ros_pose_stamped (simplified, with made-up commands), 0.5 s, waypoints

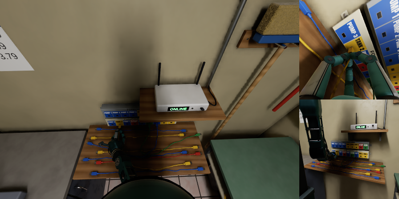R 549 195 953, 99 2 -15, 9 -86 50, 0, tips 0 -6 152, 8 5 151, -8 4 153. Base. Camera 103 -2 1733, 69 -2 -73, -3 -100 0
pose: {position: {x: 0.5485, y: 0.1949, z: 0.9533}, orientation: {x: 0.730, y: 0.206, z: 0.630, w: 0.167}}
gripper: {position: 0.0000}
thumb: {thumb_x: 0.0000, thumb_y: -0.0059, thumb_z: 0.1522}
index: {index_x: 0.0083, index_y: 0.0048, index_z: 0.1506}
middle: {middle_x: -0.0078, middle_y: 0.0045, middle_z: 0.1531}
base: {forward: 0.0000, left: 0.0000, turn_left: 0.000}

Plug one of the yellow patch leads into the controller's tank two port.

pose: {position: {x: 0.5691, y: 0.1944, z: 0.9570}, orientation: {x: 0.728, y: 0.200, z: 0.634, w: 0.168}}
thumb: {thumb_x: 0.0000, thumb_y: -0.0002, thumb_z: 0.1491}
index: {index_x: 0.0035, index_y: 0.0019, index_z: 0.1485}
middle: {middle_x: 0.0032, middle_y: -0.0015, middle_z: 0.1479}
base: {forward: 0.0002, left: 0.0000, turn_left: 0.000}
